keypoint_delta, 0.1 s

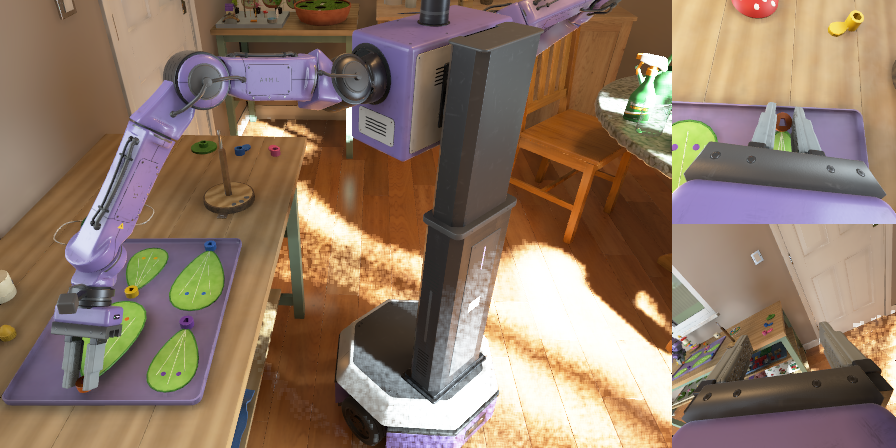R 313 514 1561, -99 7 10, 12 29 95, 94. L -427 688 533, -9 75 -65, -99 -1 13, 24. Base. Camera 1507, -1 58 81, 100 1 0

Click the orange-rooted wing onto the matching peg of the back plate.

R500500501 L500473529509501501461501504 B500500500
